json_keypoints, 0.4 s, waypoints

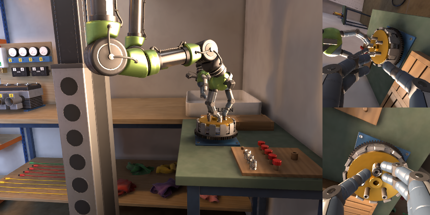R 401 -3 964, 0 0 -100, -90 -44 0, 17, tips 0 -18 145, 12 16 147, -12 16 147. L 362 173 1015, 9 -87 -48, -20 46 -87, 21, tips 0 20 145, 12 -18 146, -12 -18 146. Base. Camera 296 -873 1167, -13 97 -20, 99 12 -3
{"right": {"points": [401.1, -2.5, 1083.9, 418.0, 5.6, 963.9, 384.7, -10.6, 963.9], "thumb": [0.0, -18.0, 145.2], "index": [11.5, 15.8, 146.6], "middle": [-11.5, 16.4, 146.8]}, "left": {"points": [351.0, 277.8, 1072.2, 357.8, 182.3, 996.9, 366.0, 163.7, 1032.5], "thumb": [0.0, 19.9, 145.4], "index": [11.5, -18.2, 146.4], "middle": [-11.5, -18.1, 146.3]}, "base": [0.0, 0.0, 0.000]}

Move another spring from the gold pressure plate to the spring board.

{"right": {"points": [401.0, -2.0, 1077.2, 415.0, 4.6, 957.2, 387.7, -8.7, 957.1], "thumb": [0.0, -17.0, 145.4], "index": [11.5, 8.0, 146.7], "middle": [-11.5, 13.1, 147.0]}, "left": {"points": [351.0, 277.8, 1072.2, 357.8, 182.3, 997.0, 366.0, 163.7, 1032.4], "thumb": [0.0, 19.6, 145.4], "index": [11.5, -18.3, 146.3], "middle": [-11.5, -17.5, 146.3]}}
